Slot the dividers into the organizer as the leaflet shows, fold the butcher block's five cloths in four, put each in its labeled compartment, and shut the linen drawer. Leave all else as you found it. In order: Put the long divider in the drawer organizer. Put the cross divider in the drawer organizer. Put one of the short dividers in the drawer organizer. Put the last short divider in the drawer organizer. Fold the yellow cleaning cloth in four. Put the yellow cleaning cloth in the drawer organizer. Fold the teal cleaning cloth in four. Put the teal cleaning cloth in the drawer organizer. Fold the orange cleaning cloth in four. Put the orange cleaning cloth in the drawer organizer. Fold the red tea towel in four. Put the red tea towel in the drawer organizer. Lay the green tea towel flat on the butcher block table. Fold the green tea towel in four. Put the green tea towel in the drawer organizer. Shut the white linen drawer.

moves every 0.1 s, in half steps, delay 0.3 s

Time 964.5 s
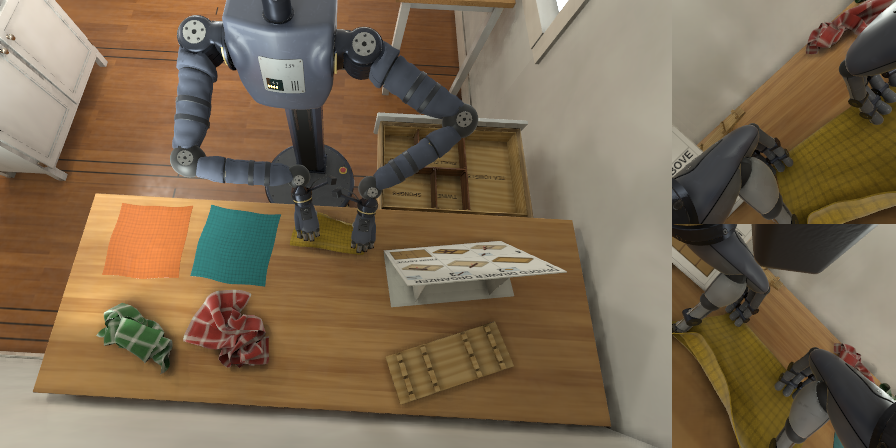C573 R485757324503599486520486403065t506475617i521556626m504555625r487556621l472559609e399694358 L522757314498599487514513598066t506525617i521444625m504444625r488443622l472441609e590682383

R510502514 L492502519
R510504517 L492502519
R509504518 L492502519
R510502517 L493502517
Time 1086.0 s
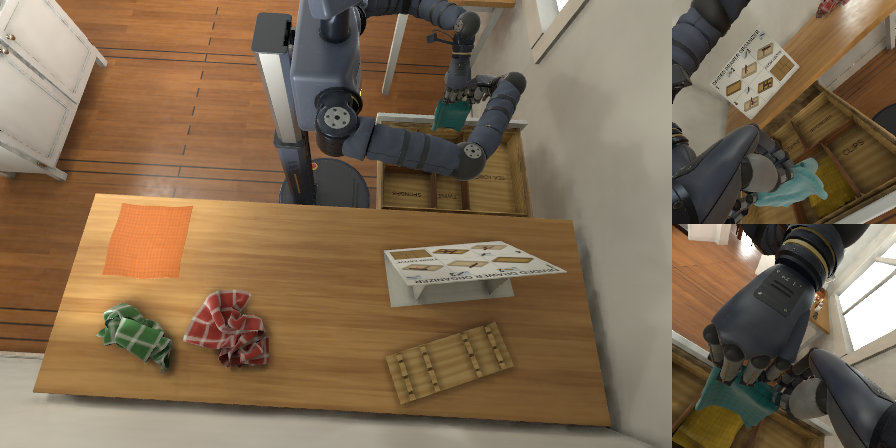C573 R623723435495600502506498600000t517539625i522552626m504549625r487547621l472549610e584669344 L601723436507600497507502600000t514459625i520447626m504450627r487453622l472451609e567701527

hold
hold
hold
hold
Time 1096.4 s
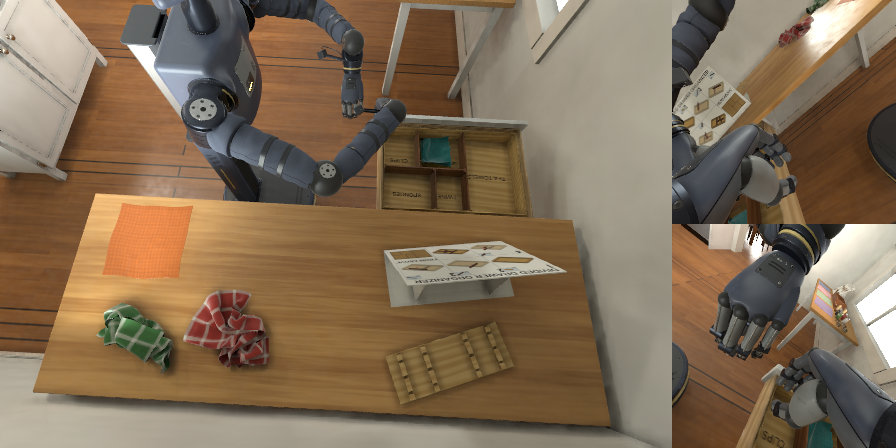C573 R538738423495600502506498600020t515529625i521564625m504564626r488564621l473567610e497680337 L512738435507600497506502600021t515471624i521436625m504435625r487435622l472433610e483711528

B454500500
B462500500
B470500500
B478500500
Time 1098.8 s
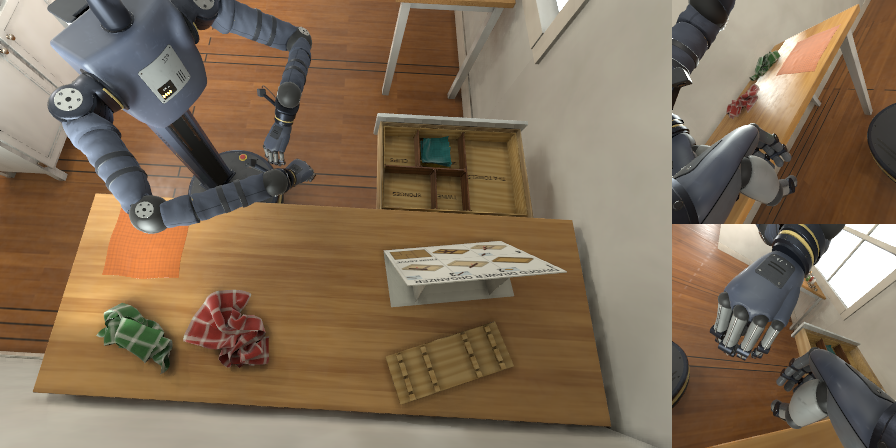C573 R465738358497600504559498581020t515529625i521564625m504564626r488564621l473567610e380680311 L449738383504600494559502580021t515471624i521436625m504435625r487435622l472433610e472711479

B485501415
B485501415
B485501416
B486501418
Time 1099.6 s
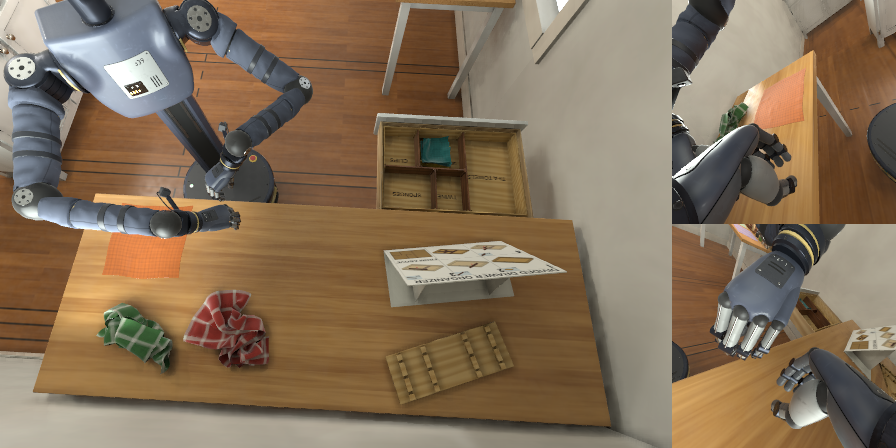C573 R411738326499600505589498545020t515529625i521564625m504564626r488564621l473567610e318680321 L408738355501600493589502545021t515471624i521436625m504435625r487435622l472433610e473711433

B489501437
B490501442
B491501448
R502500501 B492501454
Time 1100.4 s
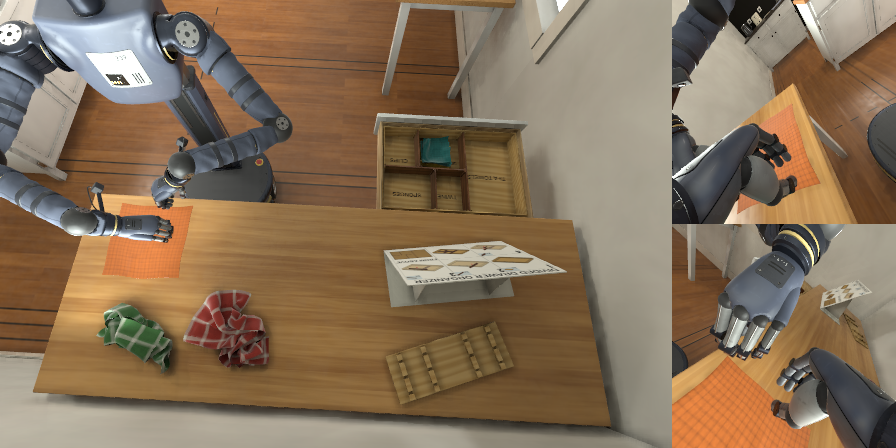C573 R362738320501600505599498510020t515529625i521564625m504564626r488564621l473567610e272680350 L369738348499600493599502510021t515471624i521436625m504435625r487435622l472433610e457711397

B498501488
R503500499 L503500499
hold
hold
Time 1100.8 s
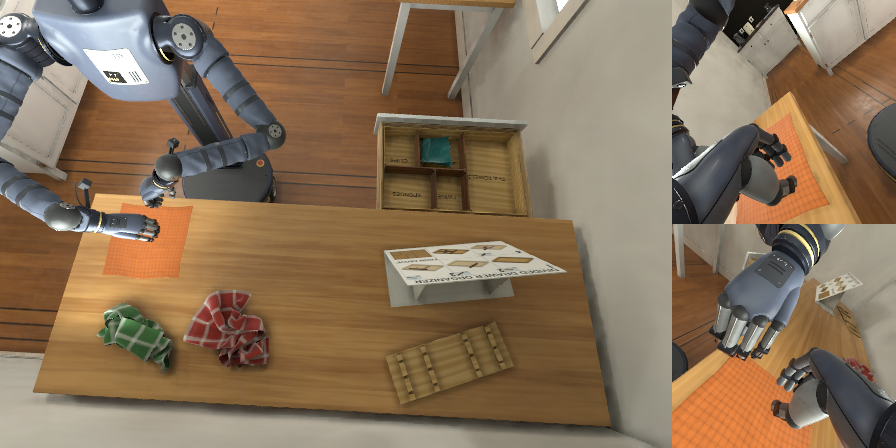C573 R353738321501600505600498503020t515529625i521564625m504564626r488564621l473567610e264680358 L362738349498600493600502503021t515471624i521436625m504435625r487435622l472433610e452711390

hold
hold
R490500501500504500500t500496500i500504500m500504500r500504500l500504500 L499500494500496500500t500504500i500496500m500496500r500496500l500496500 B500500500
R479500498500510500500 L501500488500492500500
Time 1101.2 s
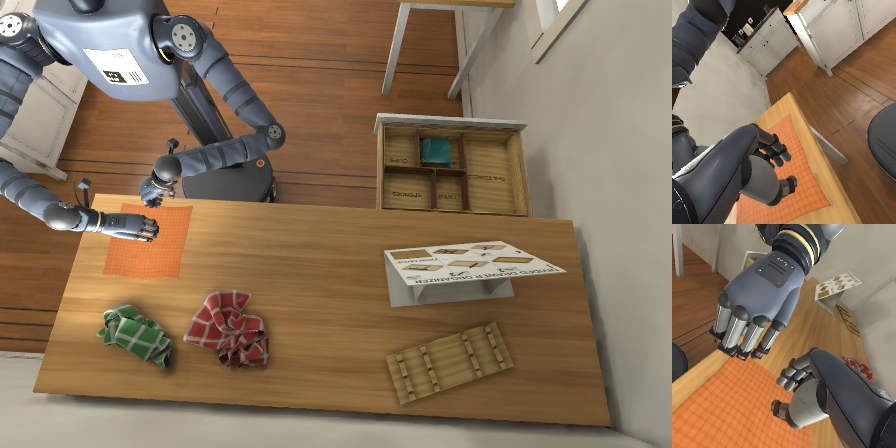C573 R353738321501600505600499503020t515529625i521564625m504564626r488564621l473567610e263680359 L362738349498600493600502503021t515471624i521436625m504435625r487435622l472433610e452711390

R468500498500516500500 L501500481501486498500
R458500498500520500500 L500498476501482498500
R446500498500524500500 L500498471501478498500
R440500496502528501500 L501500467501474498500
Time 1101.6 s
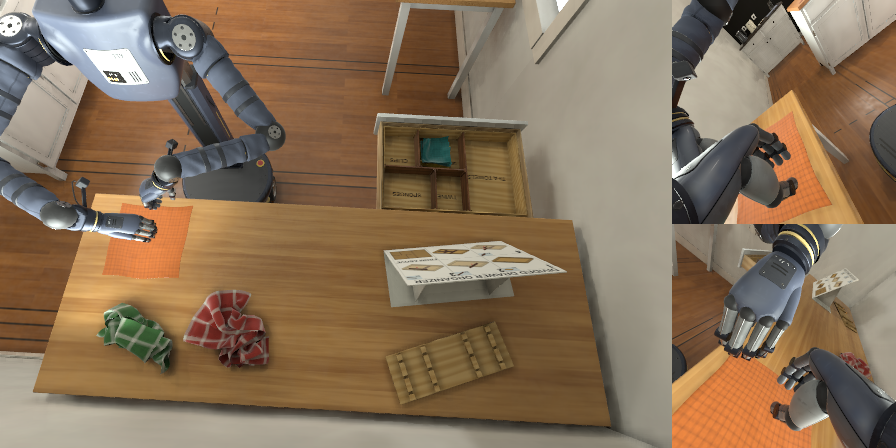C573 R350738321502600505600499498026t514526625i521568625m504567626r488568621l473570610e261680360 L362738347498600493600502507027t515474624i521432625m504432625r487432622l472430610e452711390

R436500495502532501500e442480529 L502502468503472499500
R433500496501532503500 L503502471503470499500
R433498496499532502500 L502502475500470500500
R436500498500534500500 L503502481500470500500
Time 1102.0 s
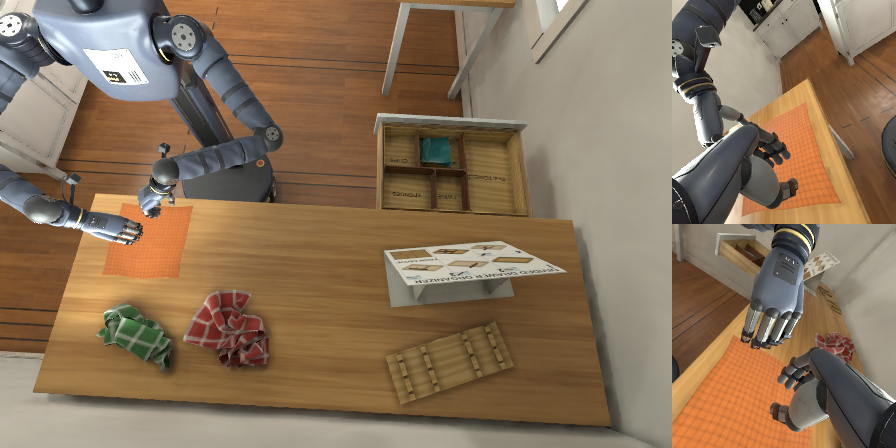C573 R338738320502600505598499479028t514525625i521568626m504568626r488568621l473570610e250679364 L362738341501600494597501524028t515475624i521432625m504431625r487431622l472430609e450711388

R446500498500534500500 L504502483500470500500
R460502499499532502500 L504502483499470502500
R474504499499532502500 L504504483499470502500
R483504500499534502500e485484512 L504504483502470501500
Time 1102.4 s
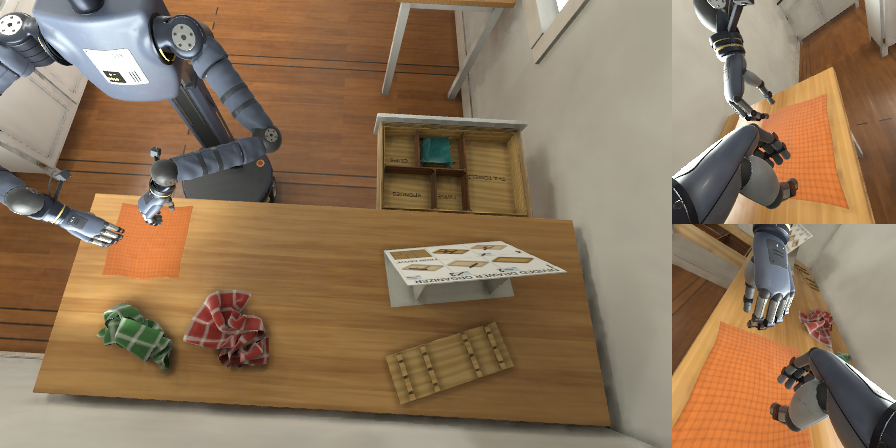C573 R324738319503600504590499456028t514525625i521568626m504568626r488568621l473570610e239675371 L363738336502600496589500545028t515475624i521432625m504431625r487431622l472430609e449712388

R484504502501534503500 L503504485502470501500
R487502501499534502500 L503504485499470502500
R486504503499534502500 L503502485499470502500
R486504503499534502500 L504502483500470500500
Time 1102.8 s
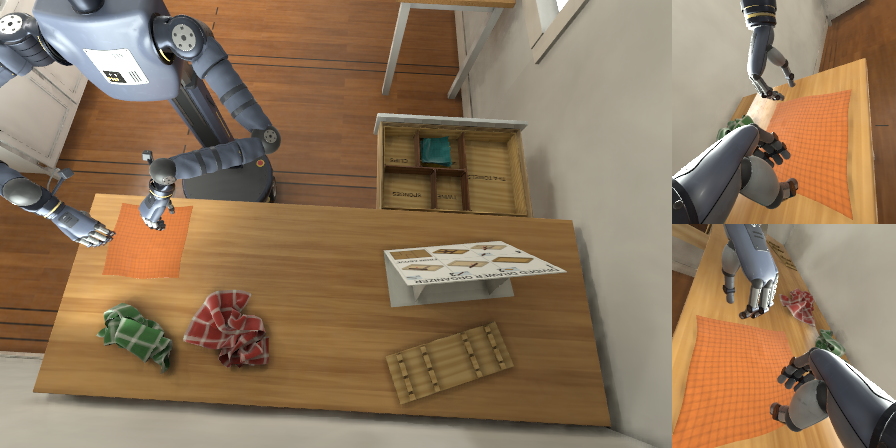C573 R319739319503600503576500435028t514525625i521568626m504568626r488568621l473570610e234672375 L364739332501600497577501564028t515475624i521432625m504431625r487431622l472430609e448714388

R487504501499532502500 L504504483500470500500
R487504501499532502500 L503504485502470501500
R487504501499534502500 L504504483501470503500
R487504501497534501500 L504502483499472502500
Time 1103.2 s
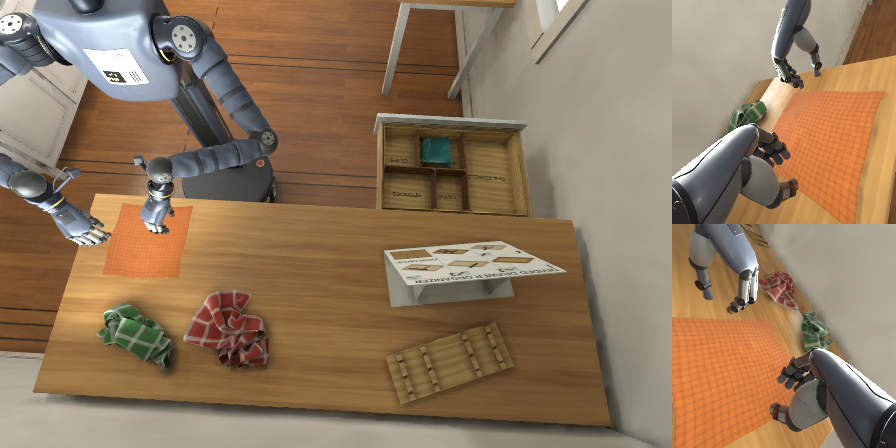C573 R316739320502600501558500418028t514525625i521568626m504568626r488568621l473570610e232673377 L365740329501600497561502579028t515475624i521432625m504431625r487431622l472430609e445716388

R487504501497534501500 L503502485500472500500
R486504503499534502500e505506496 L503502485500470500500
R487504501499532502500e507500493 L501506484502470501500
R489506502499530502500 L502508482502472501500
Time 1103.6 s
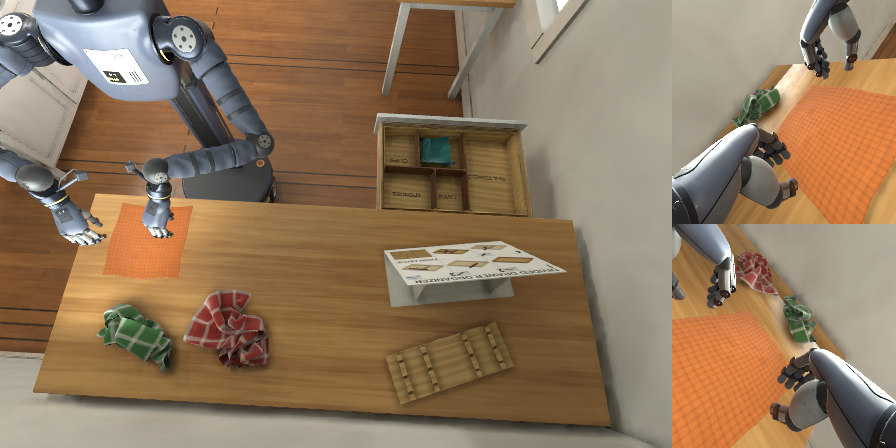C573 R313740320502600499536499407028t514525625i521568626m504568626r488568621l473570610e232675377 L365741325500600498542502591028t515475624i521432625m504431625r487431622l472430609e442718388

R492508502499526502500 L503508485500478500500
R493510500499520502500 L501508488500482500500
R496512502500514500500 L498512492500488500500
R499516502500510500500 L498514492500494500500
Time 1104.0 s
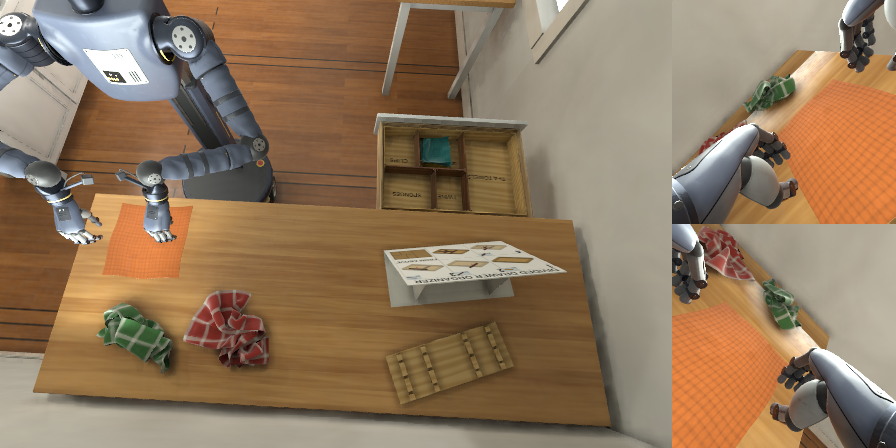C573 R310741320501600498513498401028t514525625i521568626m504568626r488568621l473570610e233676376 L366742322500600499522501598028t515475624i521432625m504431625r487431622l472430609e437720386

R502518501 L498518492
R503520499 L497518493
R502514501 L498512496
hold
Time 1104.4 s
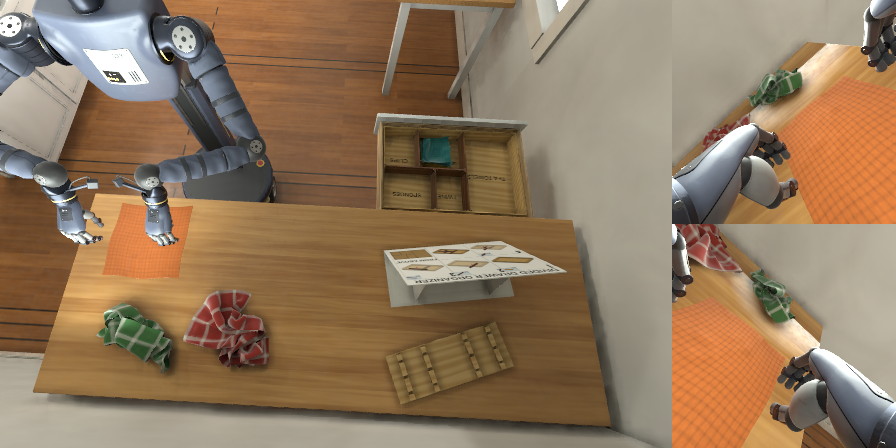C573 R309744320500600498503498400028t514525625i521568626m504568626r488568621l473570610e234679375 L366745319500600499514501599028t515475624i521432625m504431625r487431622l472430609e434722386

hold
hold
R504508498 L501508498500498500500
R505518496500498500500 L502518497
R508526496 L503526495
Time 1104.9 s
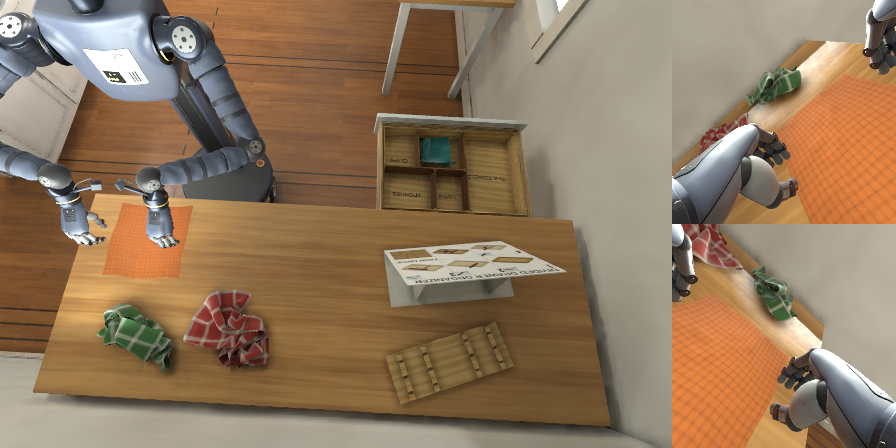C573 R310747320500600498503498400028t514525625i521568626m504568626r488568621l473570610e235680375 L365747319500600499514501599028t515475624i521432625m504431625r487431622l472430609e434722386

R508530496 L504530493498498499500
R508530496497498501500 L506530494
R507530497 L502530497
R504526498 L502526497
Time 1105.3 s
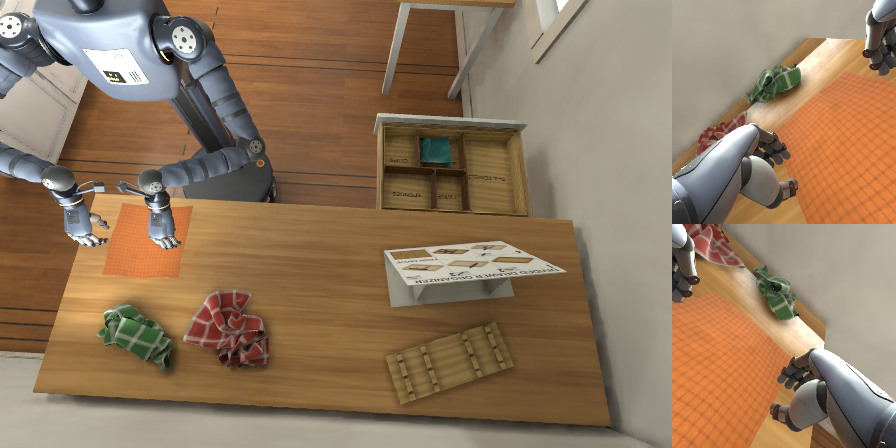C573 R311750319500600498504498400028t514525625i521568626m504568626r488568621l473570610e236682375 L366750318500600499514501599028t515475624i521432625m504431625r487431622l472430609e434723387

R503522499e507506497 L501524498e504502505
R500518500 L500518500
R500516500 L502514501
R500512500 L499512502
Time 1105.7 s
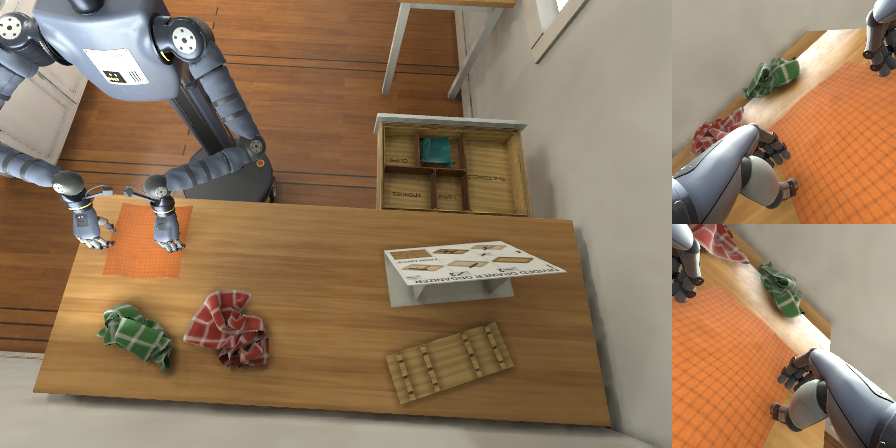C573 R312756319500600497505497400028t514525625i521568626m504568626r488568621l473570610e238686374 L366756317500600498513502599028t515475624i521432625m504431625r487431622l472430609e433725389

R500508500 L499510502
R500506500
Rt501500500 L500506500
Lr500502500l500502500
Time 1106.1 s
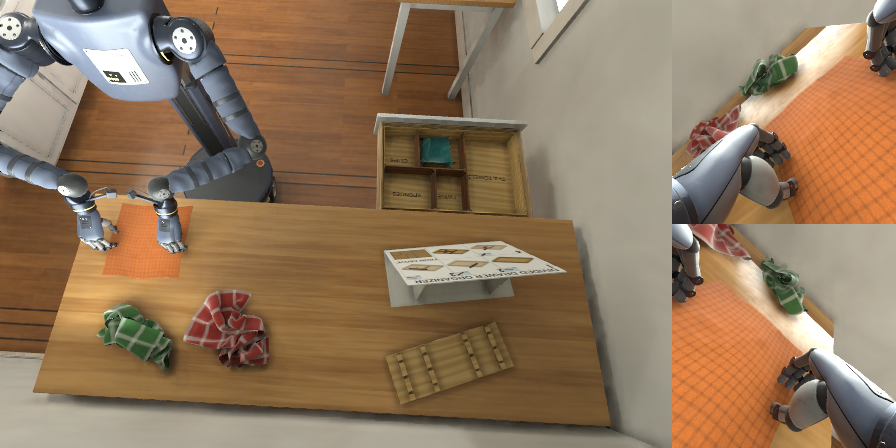C573 R312759319500600497505497400028t514525625i521568626m504568626r488568621l473570610e239687374 L366760317500600498513502599028t515475624i521432625m504432625r487431622l472430609e434726390

Lt501496500i500501500m500502500r500505500l500505500
Rt501505500i500495500m500495500r500497500l500496500 Lt501492498i500503499m500503499
Rm500494500r500496500l500495500 Lt501491498i500504499
Rt501505500i500494500m500494500r500496500l500495500 Lt501492498m500502499r500502500
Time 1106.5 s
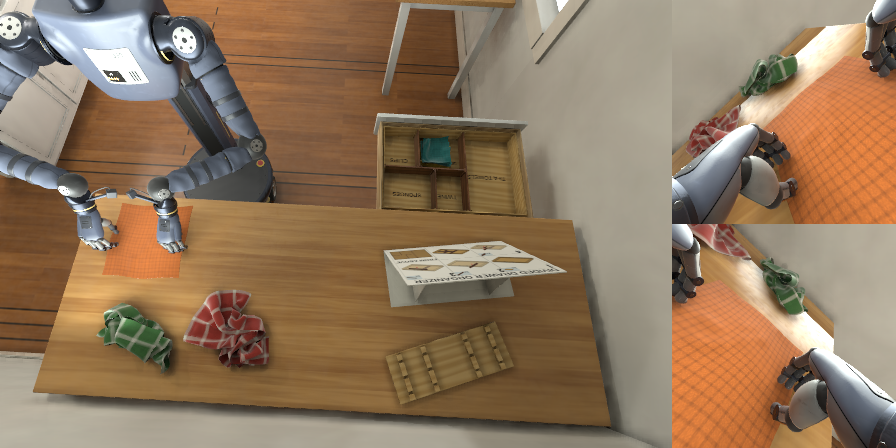C573 R312760319500600497505497400028t514525624i521568626m504568626r488568621l473570610e239687374 L366760317500600498513502599028t514474624i521432625m504431625r487432622l472431610e434726390

Rt501505500i500494500m500494500r500496500l500494500 Li500502500
Rt500505500i500494500m500494500r500496500l500494500 Lt500498500m500501500l500501500
Rt500505500i500494500m500494500r500496500l500494500 Li500502500m500502500r500501500
Rt500505500i500494500m500494500r500496500l500494500 Lt500499500r500501500l500502500
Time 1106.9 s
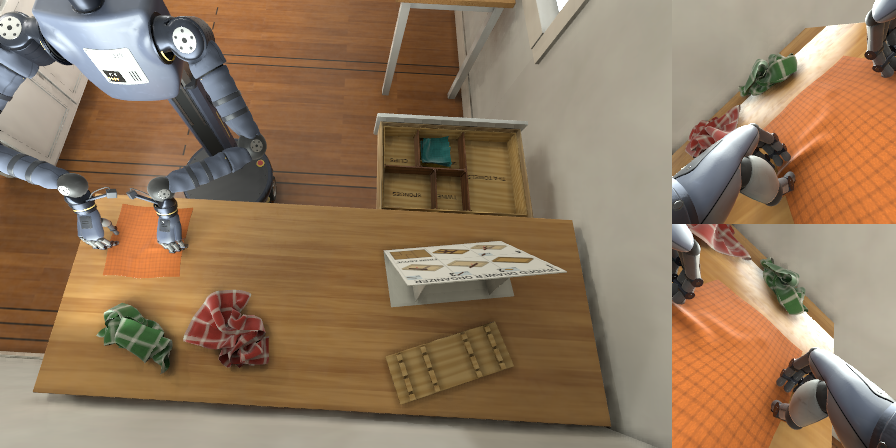C573 R312760319500600497505497400018t515529625i521563626m504562626r488564621l473565610e239687374 L366760317500600498513502599016t516465622i521435624m504434624r487437622l472434610e434726390

Rt500506500i500494500m500494500r500496500l500494500 Li500502500r500502500
Rt500506500i500494500m500494500r500496500l500494499 Lt500498500i500502500m500501500l500502500
Rt501506500i500493499m500494499r500496500l500494499 Lm500501500
Rt501507499i500494498m500494499r500496500l500494500 Lt500498500m500502500r500501500
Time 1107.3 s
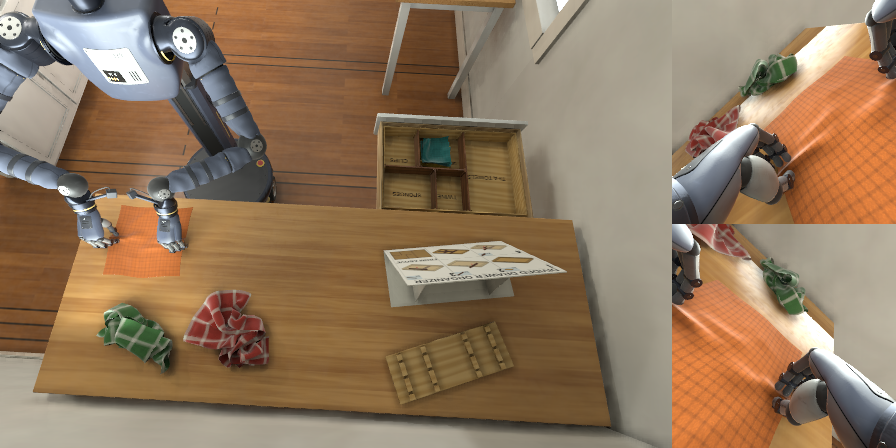C573 R312760319500600497505497400005t515534625i521555626m504554626r488559621l473557610e239687374 L366760317500600498513502599012t516464622i521437624m504436624r487438622l472436610e434726390

Rm500497498r500491500 Li500501500r500501500l500501500
Rt501511497i499494498m500495498r500492500 Li500502500r500502500
Rt502515495i499492497m500495497 Lt500499500m500501501l500502500
Lt500498500
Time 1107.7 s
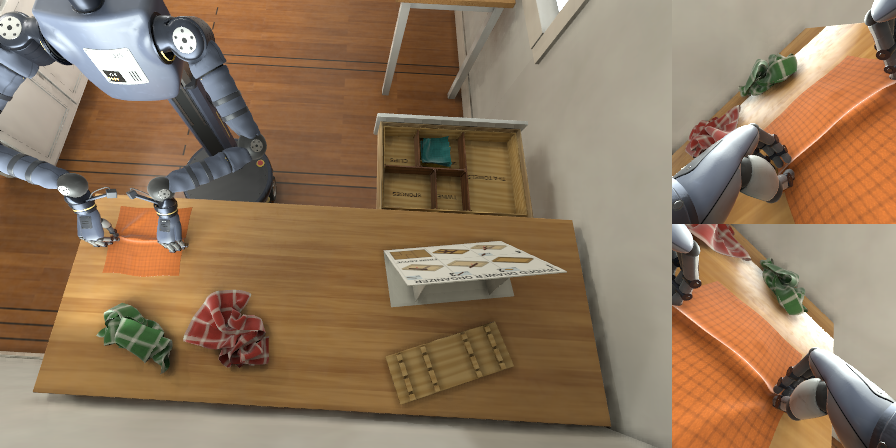C573 R312759319500600497505497400000t514536626i521550626m504550627r488554621l473550609e239687374 L366760317500600498513502599009t516462622i521438624m504438624r487439622l472437609e434726390

Li500502500m500502500r500501500
Lt500498500r500502500l500501500
Li500502500m500502500l500502500
Rm501495498 Lt500498500r500502500
Lm500502500l500502500
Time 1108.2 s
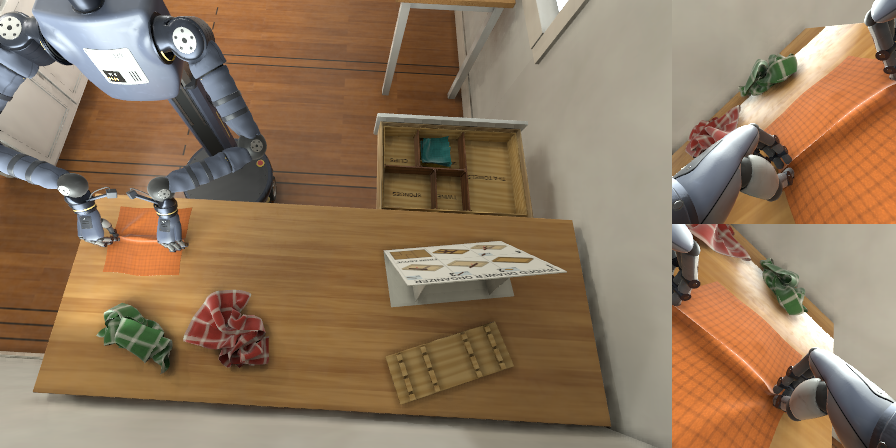C573 R312759319500600497505497400000t514536625i522550626m503550626r488547621l473549610e239687374 L366760317500600498513502599005t516460622i521441624m504440624r487442622l472440609e434726390

Lt500498499i500502499r500501500
Lt500498499m500502500r500501500l500501500
Li500502500r500501500l500501500
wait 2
Lt500493498i499504499m500502500r500501500
Lt501491497i499505498l500501500
L501502498t501490497i500506498m500503499
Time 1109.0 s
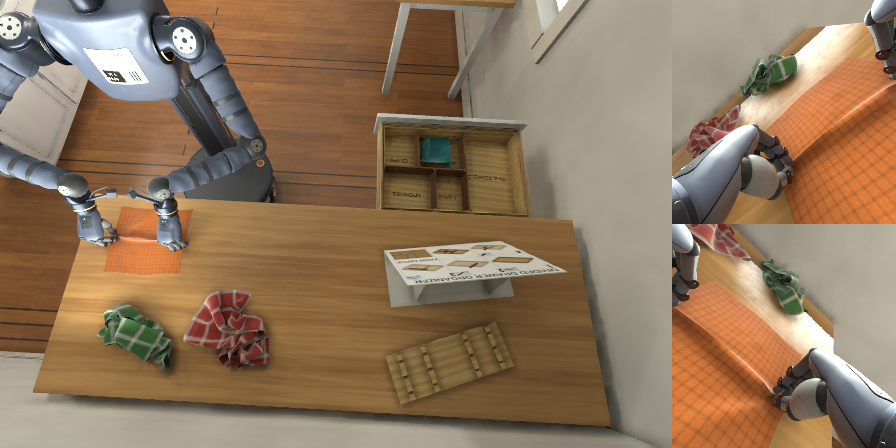C573 R312759319500600496505496400000t514536625i522550626m503550626r488547621l473549610e239687374 L366760317500600498513502599001t516459622i521443624m504443624r487445622l472443609e434726390

Li500506498r500501500l500501500
Ll500501500
L500502500t501490496m500503499r500501500
Rt502516495i498492497m501494497 Lt501491496
R497498501t502519494i498491497 L501494498t501492497
R497490501i499490496 L501486498
R498484499 L499480497
R500482500 L500480500l500501500
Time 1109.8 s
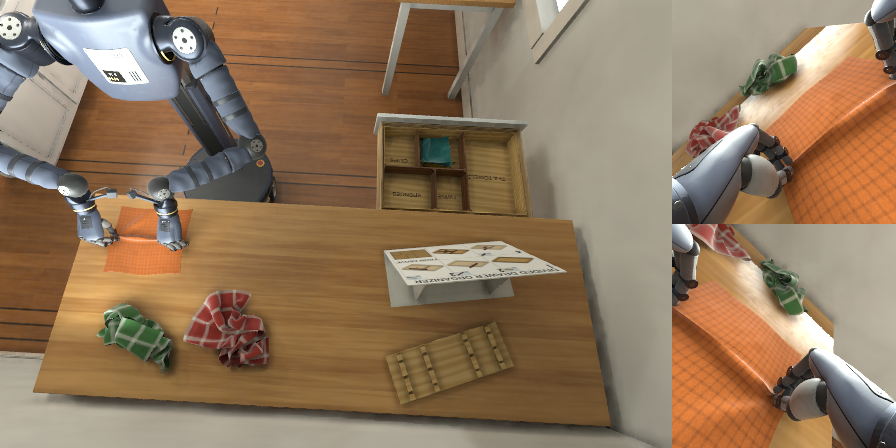C573 R312759319500600497505497400000t514536625i521550626m504550626r488547621l473549610e239687374 L366760317500600498513502599000t516458622i521443624m504444624r487446622l472444609e434726390

R500480500t502520493m501494497 L499480502
R500480500 L500480500
R500480500 L500480500t500493497
R500482500 L500484500
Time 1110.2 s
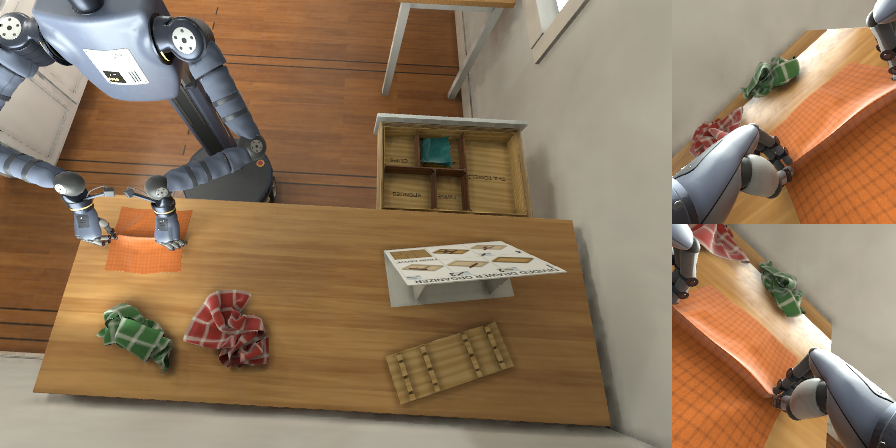C573 R312756319500600497505497400000t514536626i522549625m504549626r488547621l473549610e238686374 L366756317500600498513502599000t516458622i521443624m504444624r487446622l472445609e434725389

L500490500
Li500506499
hold
R500500500
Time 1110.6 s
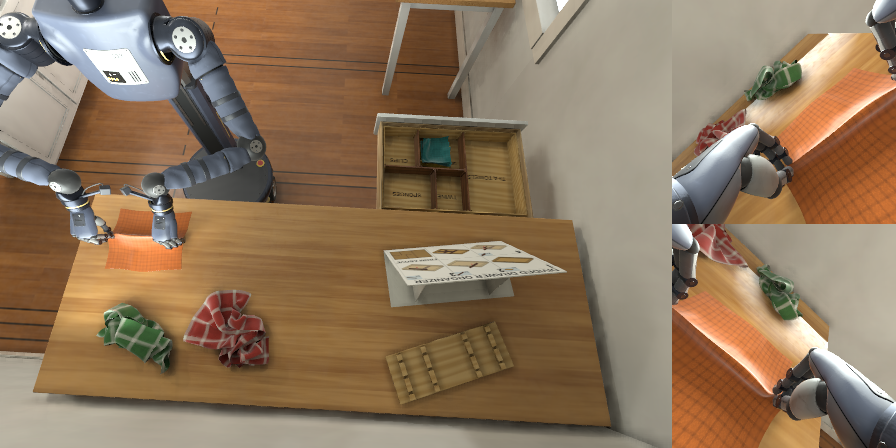C573 R312752318500600497505497400000t514536626i522549625m504549626r488547621l473549610e238684374 L366752317500600498513502599000t516458622i521443624m504444624r487446622l472445609e434724388

Lm500502500r500501500
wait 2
Lt501491497i499506498r500501500l500501500
R500496500 L502496501
R502488501 L502488501
R503478499 L503478499m501503499
R503470499e498478496 L506470499
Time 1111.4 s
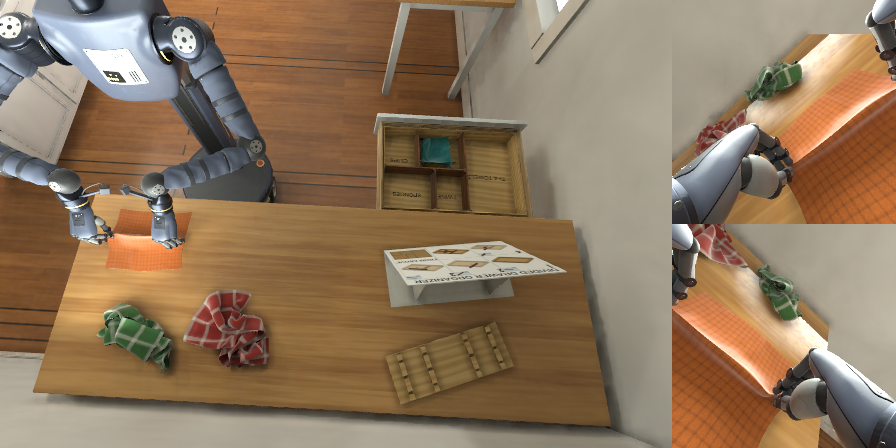C573 R312752318500600497505497400000t514536626i522549625m504549626r488547621l473549610e238684374 L366752317500600498513502599000t516459622i521444625m504445625r487447622l472445609e434724388

R504462501 L507462497
R507456500 L508454498
R508450498 L510450499
R512450496 L512450496
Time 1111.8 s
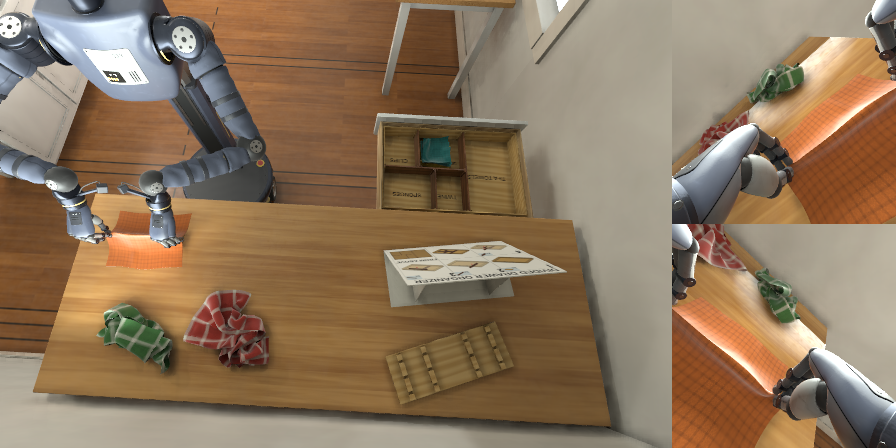C573 R313748318500600497505497400000t514536626i522549625m504549626r488547621l473549610e237682373 L367748317500600498513502599000t516458622i521443625m504445625r487448622l472446609e434723387

R515450496 L515452496e511476483
R518452498 L519450493
R519454496500502500500 L522454493502502501500
R519462496e513478487 L519462493
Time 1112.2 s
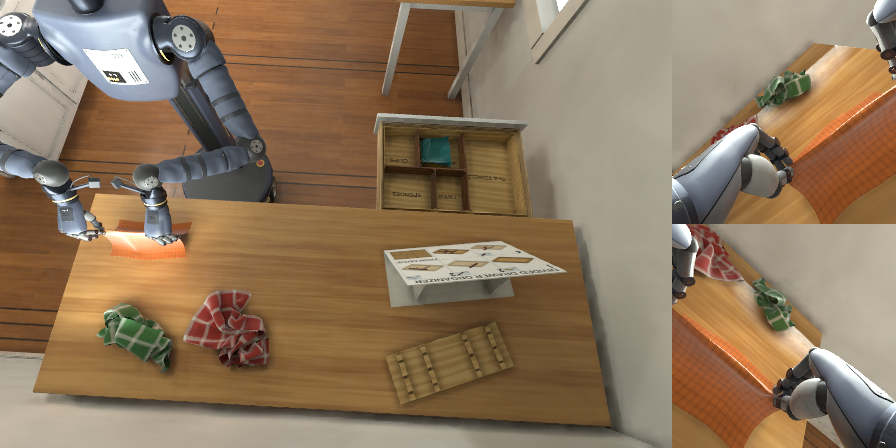C573 R314738318500600497505497400000t514536626i522549625m504549626r488547621l473549610e238677372 L369738317500600498513502599000t516458623i521443625m505445625r487448622l472446609e435719384

R517470497e515482488 L516470494
R514476497e514486490 L513478495
R511482498500502500500 L512482496
R510484499 L512484496
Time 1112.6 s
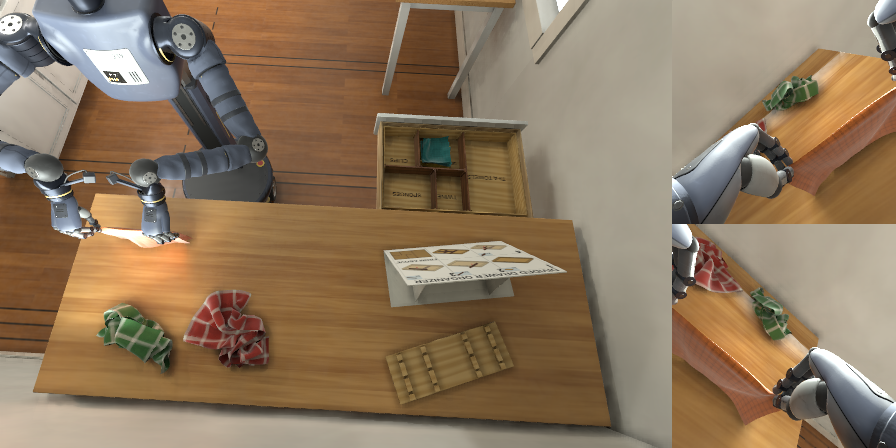C573 R318729317500600497504497400000t514536626i522549625m504549626r488547621l473549610e240673370 L373728315499600499514501599000t516458623i521443625m505445625r487448622l472446609e438714381

R508486498 L509486497498502499500
hold
L500498500500500500500
hold
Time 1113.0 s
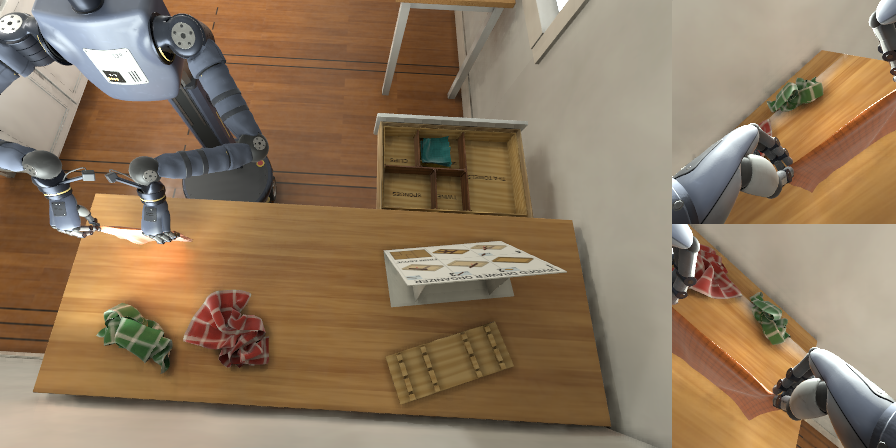C573 R321724317500600497503497400000t514536626i522549625m504549626r488547621l473549610e243670368 L376724314499600499514501599000t516458623i521443625m505445625r487448622l472446609e439712380

hold
hold
hold
hold
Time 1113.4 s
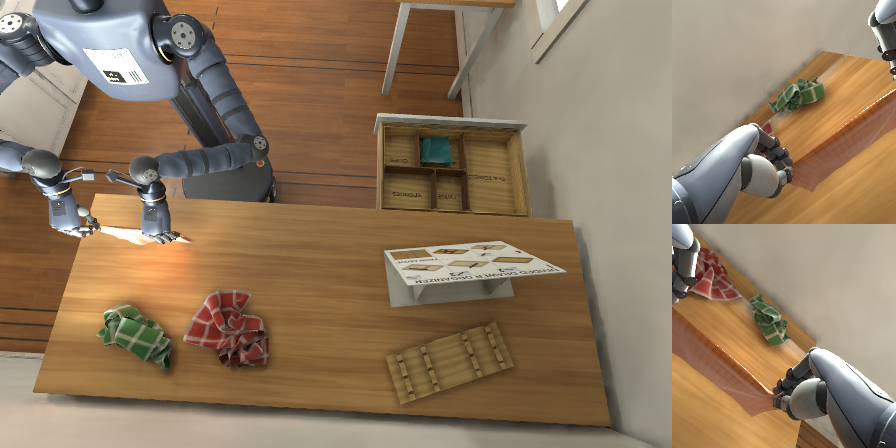C573 R322723317500600497503497400000t514536626i522549625m504549626r488547621l473549610e243670368 L376723314500600498514502599000t516458623i521443625m505445625r487448622l472446609e439711380

hold
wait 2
R502502494 L503502495
R506506487 L506506487
R508512484 L508512484
